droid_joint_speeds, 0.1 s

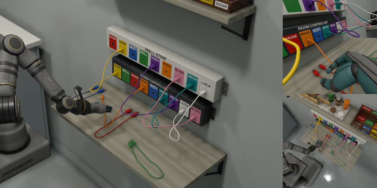R joints -57 55 -61 141 2 -49 121, 497 -61 79, 78 34 -52, 40 -91 1, 7, tips 14 26 103, 14 54 104, 5 36 61. Torso joints 574. Base. Camera -462 -1205 1139, 60 58 -55, 71 -70 3

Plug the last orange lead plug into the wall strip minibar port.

[0.39, 0.32, 0.15, -0.47, -0.72, -0.74, 0.00, 0.91, -0.007, -0.086, 0.024, -0.007, 0.073, 0.024, 0.000, 0.002, 0.014, -0.001, 0.000, 0.000, 0.00]
